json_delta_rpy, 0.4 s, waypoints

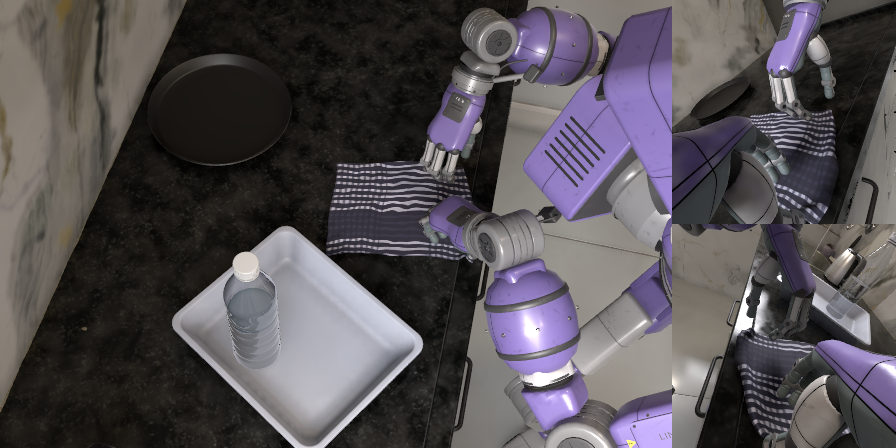R 145 -401 46, -7 5 -100, 92 39 -5, 40, tips 15 19 124, 21 75 125, 4 74 125, -13 73 122. L 226 -279 45, -15 -4 -99, -12 99 -3, 40, tips 15 -19 124, 21 -75 125, 4 -74 125, -13 -74 122. Camera 793 238 1259, -29 -45 -85, -85 52 2

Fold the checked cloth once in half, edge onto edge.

{"right": {"position": {"x": 19.2, "y": -13.3, "z": 23.1}, "rotation": {"roll": -1.5, "pitch": -2.2, "yaw": -12.8}, "grip": 0.43, "thumb": {"thumb_x": 0.1, "thumb_y": -0.5, "thumb_z": -0.1}, "index": {"index_x": 0.2, "index_y": -0.2, "index_z": 0.7}, "middle": {"middle_x": -0.2, "middle_y": 1.4, "middle_z": -0.1}, "ring": {"ring_x": 0.5, "ring_y": 1.6, "ring_z": 0.2}}, "left": {"position": {"x": 21.3, "y": -15.7, "z": 23.8}, "rotation": {"roll": -2.9, "pitch": 4.5, "yaw": 10.3}, "thumb": {"thumb_x": 0.0, "thumb_y": 0.2, "thumb_z": -0.3}, "index": {"index_x": -0.3, "index_y": -0.2, "index_z": 0.0}, "middle": {"middle_x": 0.0, "middle_y": -1.2, "middle_z": 0.0}, "ring": {"ring_x": 0.0, "ring_y": -0.9, "ring_z": -0.1}}}
